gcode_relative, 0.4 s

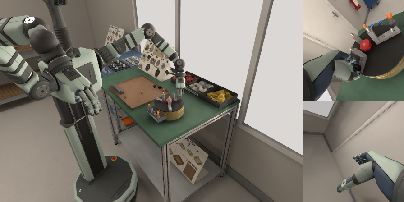R 525 -249 458, 0 0 -100, 100 0 0, 81, tips 13 -10 103, 18 89 104, 3 89 105, -11 90 102. L 457 429 107, 0 -1 -100, -56 83 -1, 21, tips 12 -23 104, 21 -55 105, 6 -57 105, -9 -36 47. Base. Camera 979 -505 762, -53 65 -54, 80 59 -7

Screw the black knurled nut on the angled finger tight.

T1 G91 G1 X-0.1 Y0.3 Z0.1
T2 G91 G1 X0.0 Y0.2 Z-0.4 A0.1 B0.2 C44.5 S27.9
T2 M100 (thumb) -0.3 2.9 0.0
T2 M100 (index) 0.3 -3.8 0.2
T2 M100 (middle) 0.0 -2.1 0.0
T2 M100 (ring) 0.0 0.0 1.9
